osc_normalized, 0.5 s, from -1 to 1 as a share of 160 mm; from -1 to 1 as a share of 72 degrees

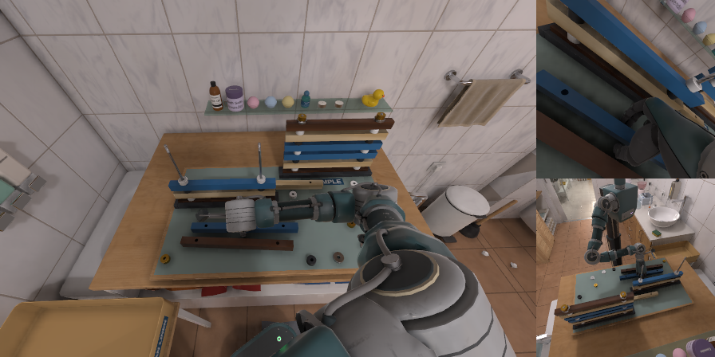R 431 -145 886, -12 8 -99, 84 -53 -14, 37, tips 15 20 125, 23 73 125, 6 73 125, -10 40 66, -21 39 59. Base. Head -32 50. Camera 118 -45 1515, 55 -34 -76, -53 -85 0

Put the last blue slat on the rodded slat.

[-0.003, -0.006, -0.002, 0.000, 0.000, 0.000, 0.50, -0.001, 0.054, 0.000, 0.000, -0.050, 0.000, 0.000, -0.050, 0.001, 0.000, 0.000, 0.000, 0.000, 0.000, 0.000, 0.000, 0.000, 0.000, 0.000, 0.000]
